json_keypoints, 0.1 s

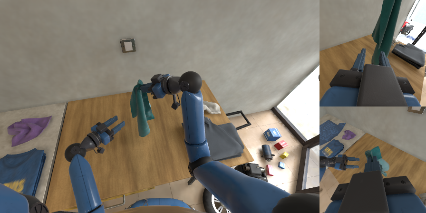R 550 65 1216, 43 74 -52, 86 -50 0, 4. L 490 204 1044, 78 -59 -21, -60 -80 -3, 42. Base. Head 0 52. Camera 106 0 1652, 62 0 -78, 0 -100 0
{"right": {"points": [498.5, -23.7, 1279.2, 539.9, 70.5, 1216.3, 560.2, 58.6, 1216.4]}, "left": {"points": [395.6, 274.1, 1068.9, 471.1, 179.3, 1043.4, 508.2, 228.4, 1045.1]}, "base": [0.0, 0.0, 0.000], "head": [-0.001, 0.902]}

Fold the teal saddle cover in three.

{"right": {"points": [494.8, -13.5, 1279.0, 542.4, 77.8, 1216.1, 563.1, 63.6, 1216.1]}, "left": {"points": [393.2, 259.4, 1058.4, 475.6, 168.9, 1038.9, 509.4, 220.5, 1040.1]}, "head": [-0.003, 0.903]}
